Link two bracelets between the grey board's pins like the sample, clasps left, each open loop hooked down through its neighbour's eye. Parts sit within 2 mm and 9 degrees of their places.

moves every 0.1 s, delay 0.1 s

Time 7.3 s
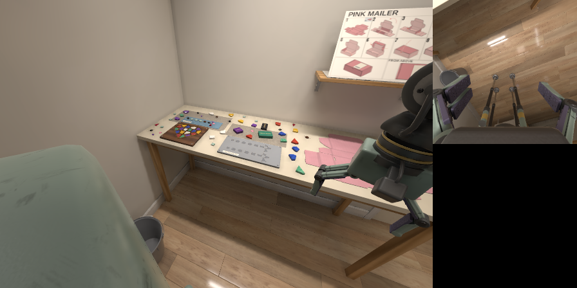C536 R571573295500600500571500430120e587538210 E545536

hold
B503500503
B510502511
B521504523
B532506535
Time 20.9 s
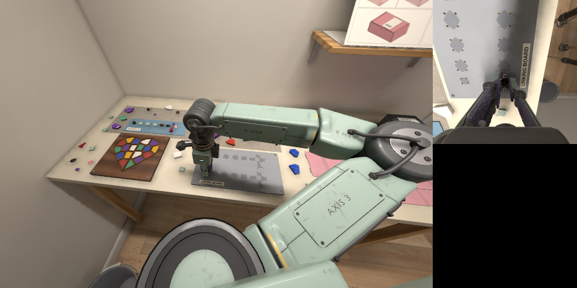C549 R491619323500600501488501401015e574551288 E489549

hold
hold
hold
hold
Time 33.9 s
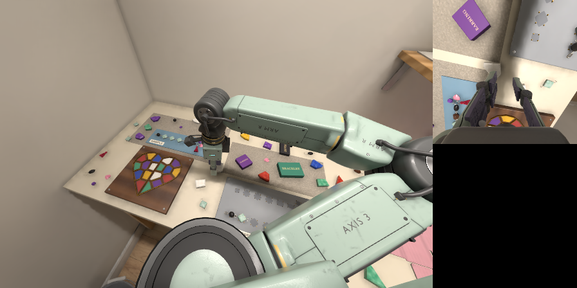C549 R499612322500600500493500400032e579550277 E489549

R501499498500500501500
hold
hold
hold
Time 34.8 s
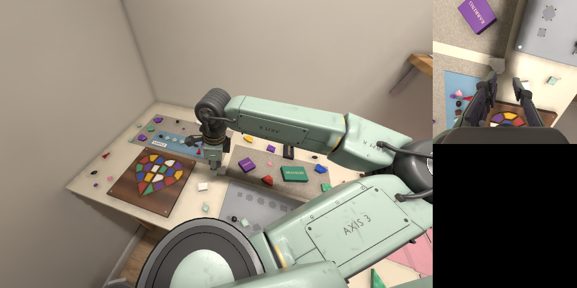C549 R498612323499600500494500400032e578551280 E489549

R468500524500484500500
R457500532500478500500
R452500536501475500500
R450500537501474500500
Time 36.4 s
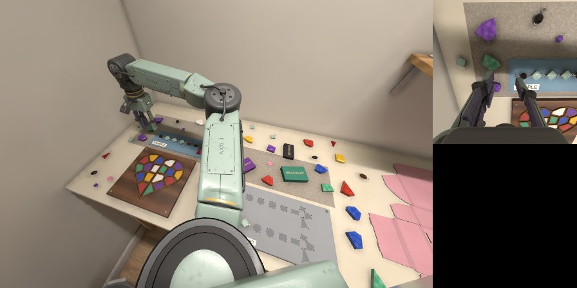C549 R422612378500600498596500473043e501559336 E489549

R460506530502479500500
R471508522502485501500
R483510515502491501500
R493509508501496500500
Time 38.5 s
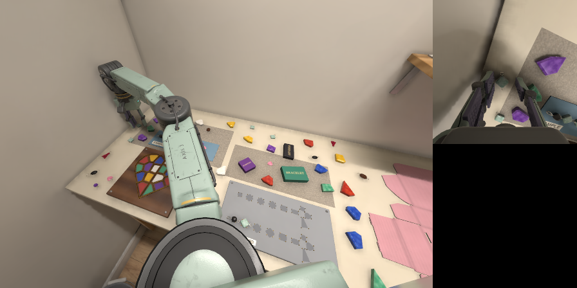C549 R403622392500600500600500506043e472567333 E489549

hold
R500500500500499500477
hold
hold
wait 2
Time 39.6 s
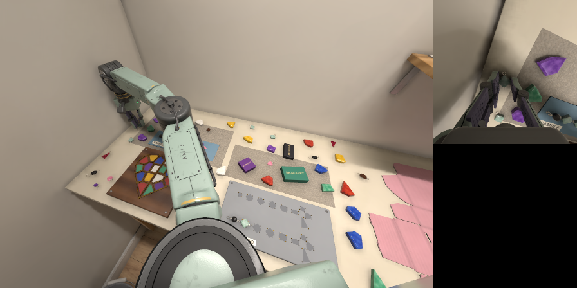C549 R403622392500600500600500507023e472567333 E489549

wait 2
R500495500
R500489500
R500481500
R500478500
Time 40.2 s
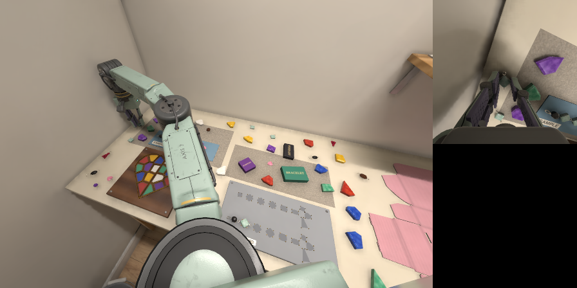C549 R403620392500600500600500507022e472566333 E489549

R500479500
R500485500
R500492500
hold
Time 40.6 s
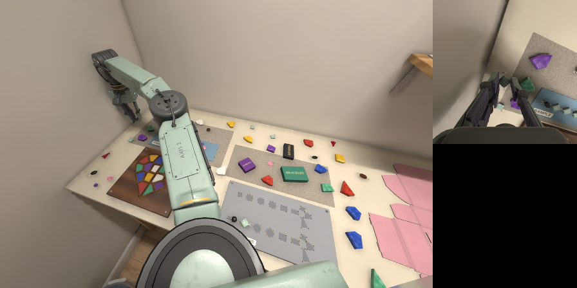C549 R403612392500600500600500507022e470562332 E489549

hold
hold
B499499500
B497496500
B493491500
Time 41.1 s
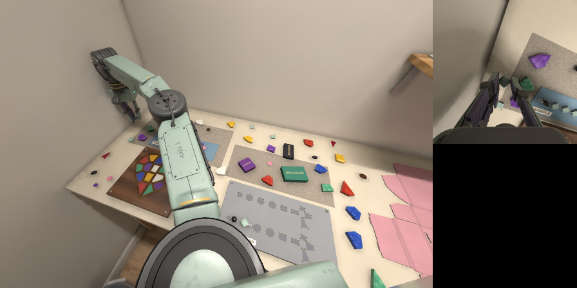C549 R403612392500600500600500507022e470562332 E489549

B490486500
B487482500
B484478500
B480473500
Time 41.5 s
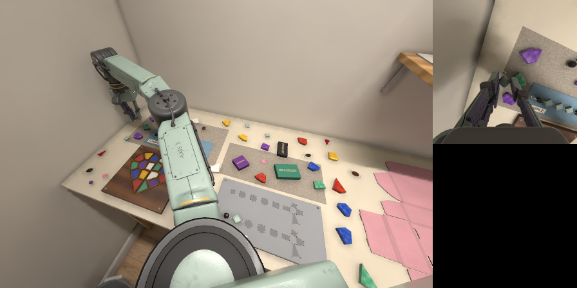C549 R403612392500600500600500507022e469562332 E489549

B478469500
B475466500
B474464500
B471461500
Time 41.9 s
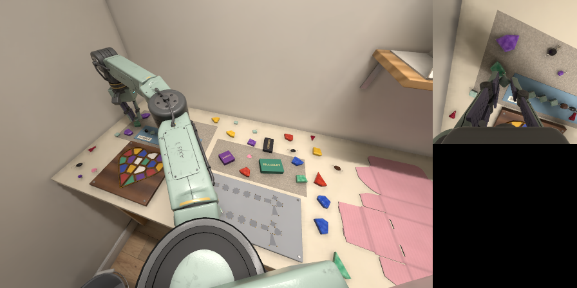C549 R403612392500600500600500507022e468562332 E489549

B470458500
B468456500
B468455500
B468455500
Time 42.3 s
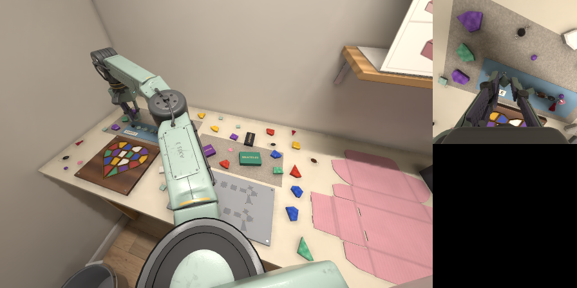C549 R403612392500600500600500507022e467562333 E489549

B467454500
B467455500
B468455500
B470457500
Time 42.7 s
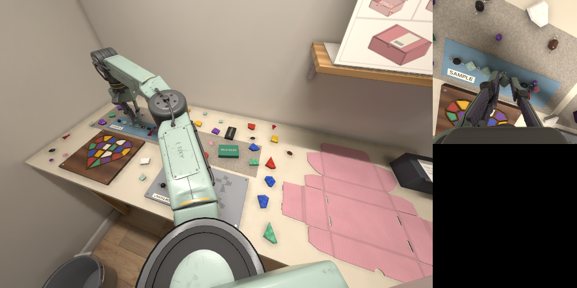C549 R403612392500600500600500507022e467562333 E489549

B470458500
B472462500
B473464500
B476467500
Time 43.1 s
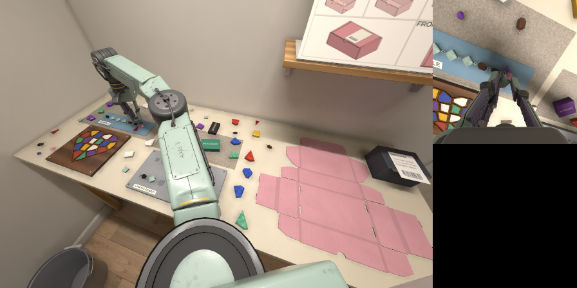C549 R403611392500600500600500507022e468562333 E489549

B479470500
B482474500
B484478500
B487482500
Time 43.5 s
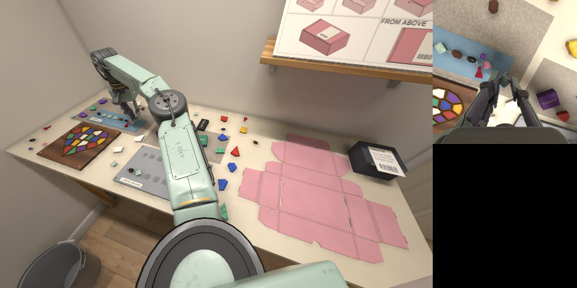C549 R403612392500600500600500507022e469562332 E489549

B491487499
B494492500
B497496500
hold
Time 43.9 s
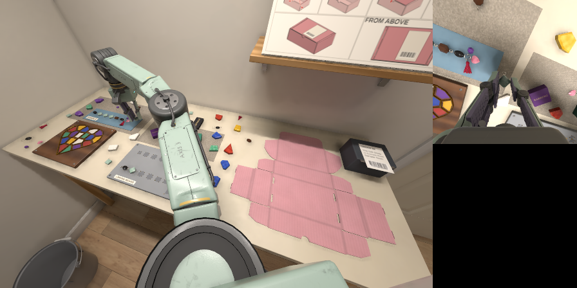C549 R403612392500600500600500507022e470562332 E489549

hold
R502500496500504500500
R504500489500509500500
R508500478500517500500
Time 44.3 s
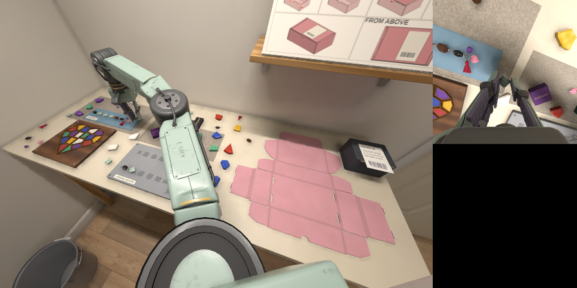C549 R404612390500600500600500503022e471562332 E489549

R511500468500525500500
R515500458499532501500
R517500453499536501500
R519500451498539501500
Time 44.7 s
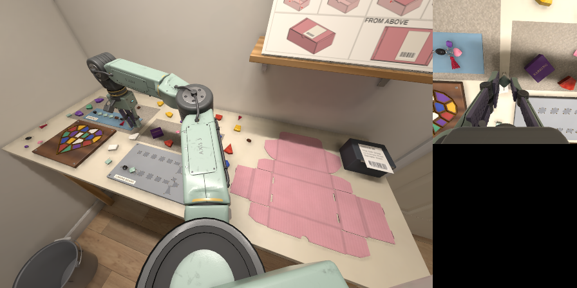C549 R409612376500600501594501466022e487560335 E489549

R518500452498539500500
R518501452498538500500
R517501451499539500500
R517500451499539500500
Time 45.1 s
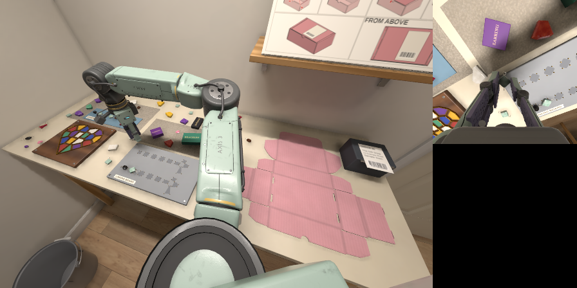C549 R417612356499600501562501422022e503556335 E489549

R517500451499539500500
R517500451499539500500
R518501451499539500500
R516503456499535500500e517490493
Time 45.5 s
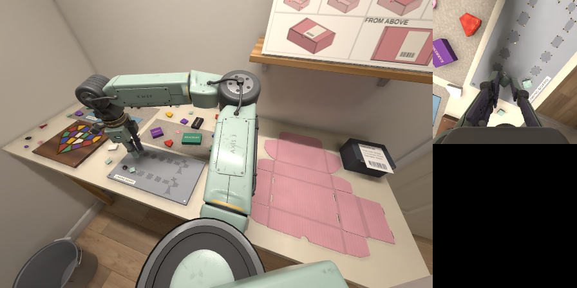C549 R424612336500600501511501401022e514550332 E489549

R513506463499530500500e513503498
R509509473499522500500e508509501
R506510483499514500500
R502509492499506500500
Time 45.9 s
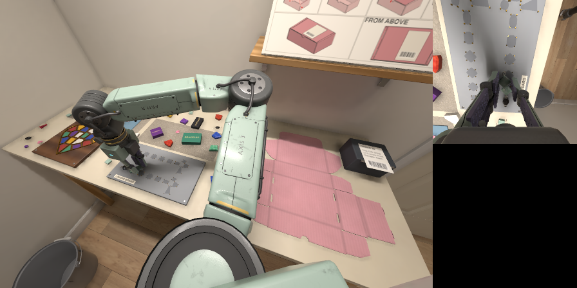C549 R430615323500600501474501403022e519549330 E489549

R501507497
R500504500
hold
hold
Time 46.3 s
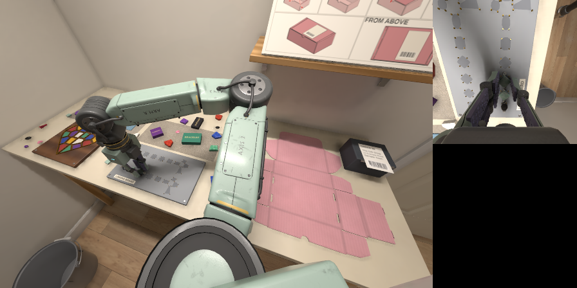C549 R430617321500600500471500404022e520550330 E489549

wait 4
R499501500500501500500
R498502499
R498503499500501500500
R499504500
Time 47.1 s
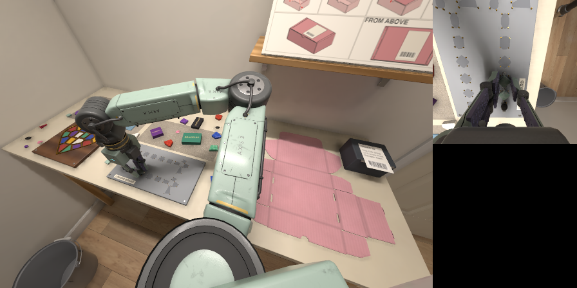C549 R429618321500600500470500405022e519550331 E489549

R500504500
R501504500
hold
hold
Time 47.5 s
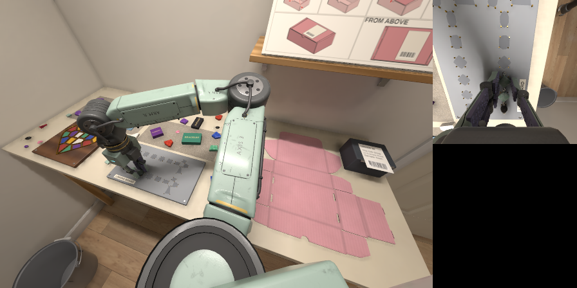C549 R429619321500600500470500405022e519551331 E489549

hold
hold
R500501500500500500510
R500501500500500500509
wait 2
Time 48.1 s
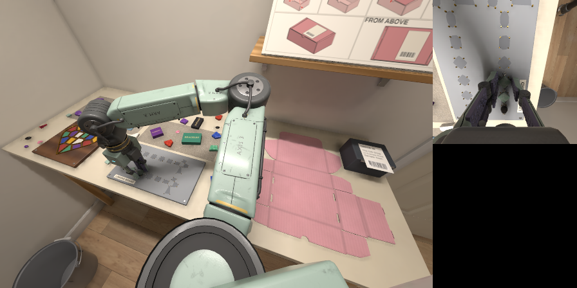C549 R430619321500600500469500405030e519551331 E489549

R500497500
R500494500
R500490500
R500486500
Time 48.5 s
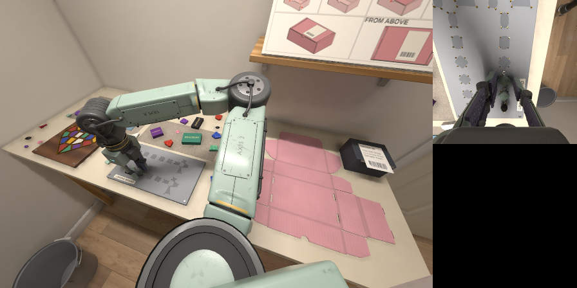C549 R430618321500600500470500405032e519550331 E489549

R500485500
R500488500
R500492500
hold
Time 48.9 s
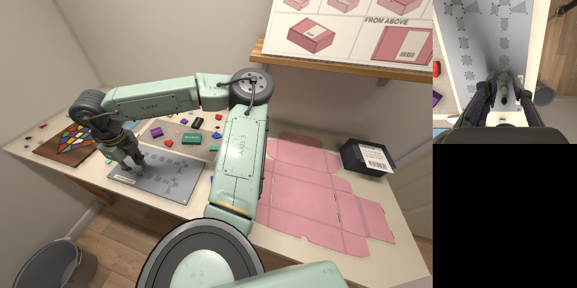C549 R430612321500600500470500405032e520548330 E489549

hold
hold
R502500506500498500500
R505500514500496500500
R510500527500492500500
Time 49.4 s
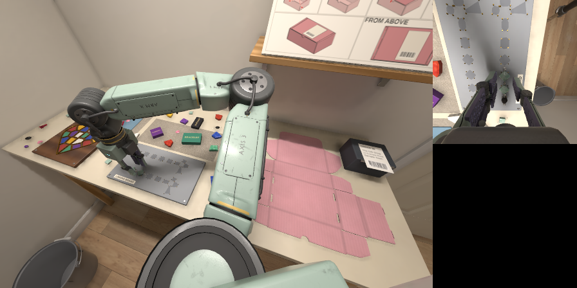C549 R430612322500600500470500404032e520548330 E489549

R514501538500488500500
R518501548500484500500
R521500554500481499500
R522500558500480500500
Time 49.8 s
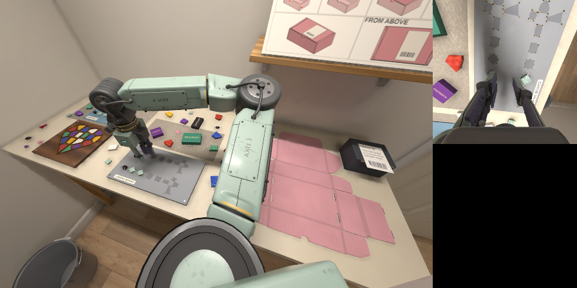C549 R435612337500600500486500401032e525552329 E489549

R522500557501481500500
R521500557501481500500
R522499559501480500500
R521500558501480500500
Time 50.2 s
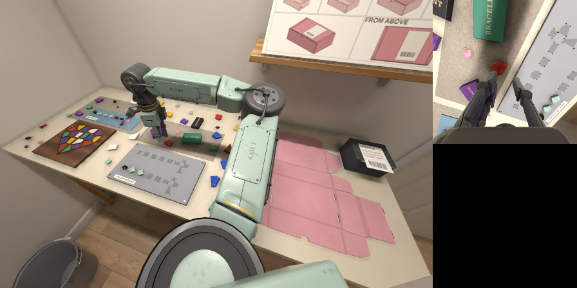C549 R444612361500600499514499401032e529557330 E489549

R521500557501481499500
R521500558501481499500
R521500558501481500500
R522500559501480500500
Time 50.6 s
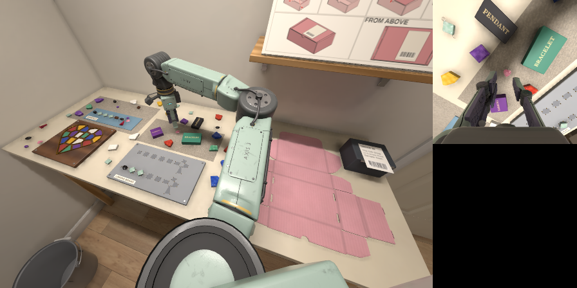C549 R453612385500600499541499409032e525560332 E489549

R520500557502481500500
R518502552502482500500
R515505545502485500500
R511508533501489500500
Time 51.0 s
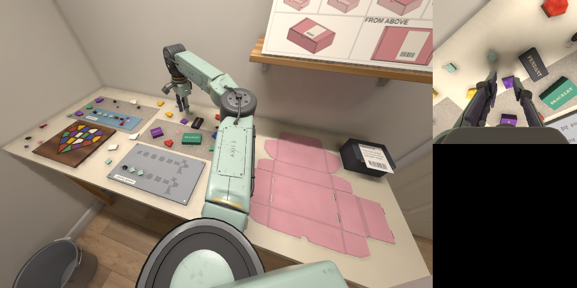C549 R461612408499600499564500423032e513562335 E489549

R506509521501493499500
R502508510
R499506504
R499503501
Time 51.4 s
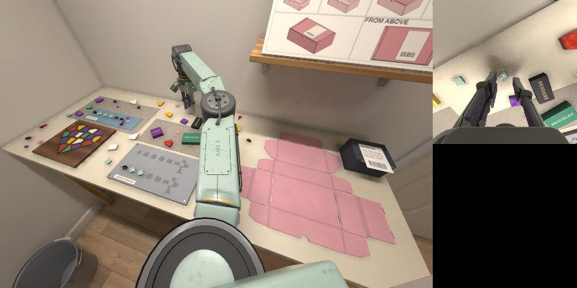C549 R465616418500600499572499431032e502565336 E489549

hold
hold
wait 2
R499502500
R499504500
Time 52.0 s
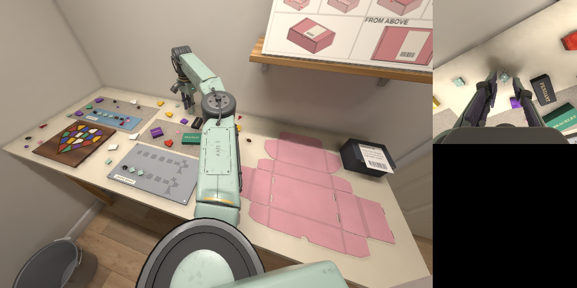C549 R465617418500600500572500431032e502565336 E489549

R500508500
R500510500500501501500
R500510499
R500509500
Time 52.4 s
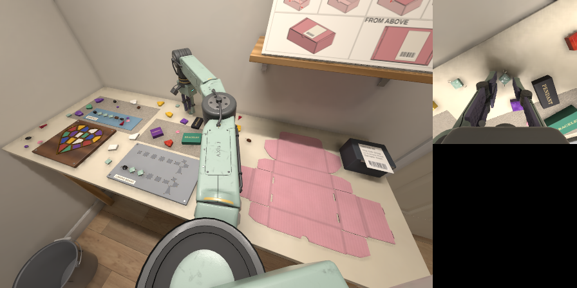C549 R464620418500600500572500430032e503567337 E489549

R500506500
R500503500
hold
hold
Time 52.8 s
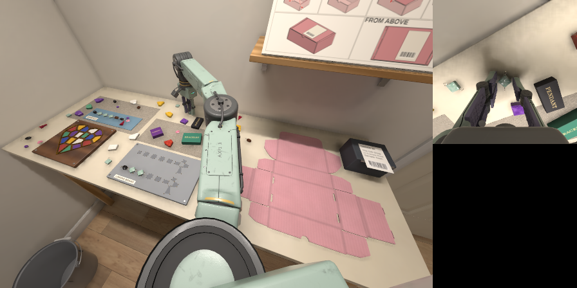C549 R464622418499600500571500430032e504568337 E489549

hold
R500500500500500500488
hold
hold
hold
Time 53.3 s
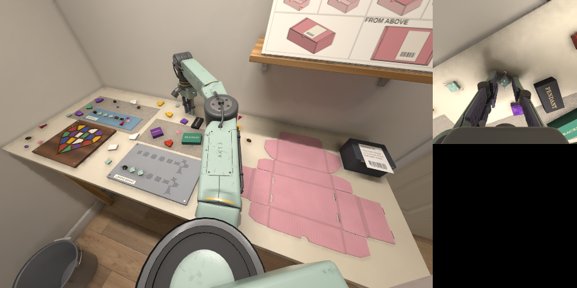C549 R464622418499600500571500430025e504568337 E489549

hold
hold
R500498500500500500496
R500494500
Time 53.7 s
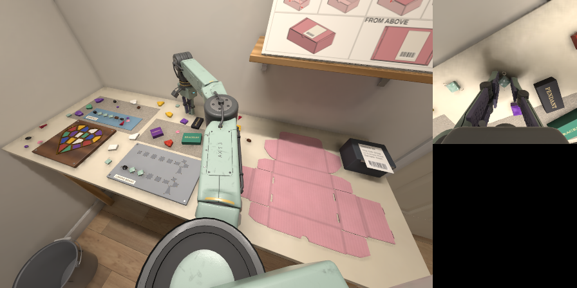C549 R464622418499600500571500430023e504568337 E489549

R500488500
R499482499
R498480493500502500500
R496482483500505499500
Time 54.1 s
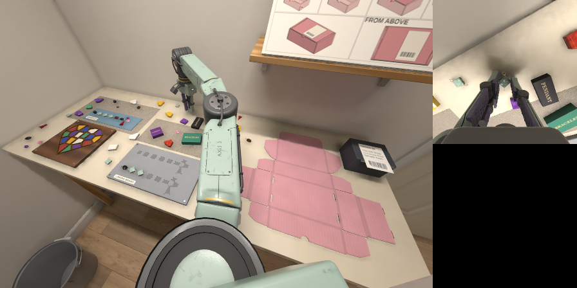C549 R464617418499600500571501430022e503566336 E489549

R493486471500509500500
R488492459500513500500
R486497449499517500500
R485500444499518501500
